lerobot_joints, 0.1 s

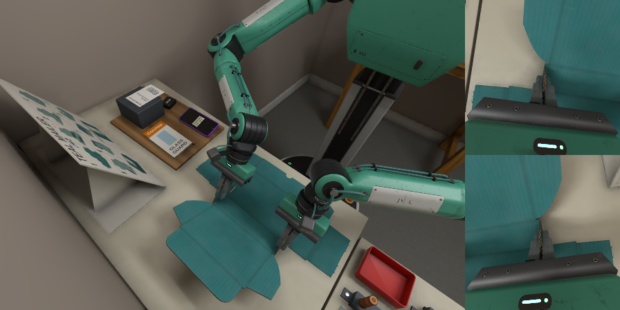R joints 51 33 -66 91 36 -74 56, 687 -175 39, 46 -1 -89, -3 -100 -1, 2. L joints 59 18 -78 82 37 -74 63, 693 36 39, 45 -3 -89, -4 -100 1, 2. Torso joints 764. Base. Camera 956 38 626, -53 -36 -77, -63 78 6
{"right_j1.pos": 50.9, "right_j2.pos": 32.9, "right_j3.pos": -66.3, "right_j4.pos": 91.3, "right_j5.pos": 35.6, "right_j6.pos": -74.0, "right_j7.pos": 56.2, "right_grip.pos": 2, "left_j1.pos": 59.1, "left_j2.pos": 18.3, "left_j3.pos": -77.5, "left_j4.pos": 82.3, "left_j5.pos": 37.2, "left_j6.pos": -73.9, "left_j7.pos": 62.8, "left_grip.pos": 2, "t1.pos": 763.9, "forward.pos": 0.0, "left.pos": 0.0, "turn_left.pos": 0.0}

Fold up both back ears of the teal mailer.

{"right_j1.pos": 54.2, "right_j2.pos": 30.0, "right_j3.pos": -66.4, "right_j4.pos": 83.8, "right_j5.pos": 45.8, "right_j6.pos": -78.8, "right_j7.pos": 50.8, "right_grip.pos": 28, "left_j1.pos": 60.9, "left_j2.pos": 15.4, "left_j3.pos": -75.7, "left_j4.pos": 74.5, "left_j5.pos": 47.1, "left_j6.pos": -77.9, "left_j7.pos": 55.9, "left_grip.pos": 28, "t1.pos": 763.4, "forward.pos": -0.1, "left.pos": 0.1, "turn_left.pos": 0.0}
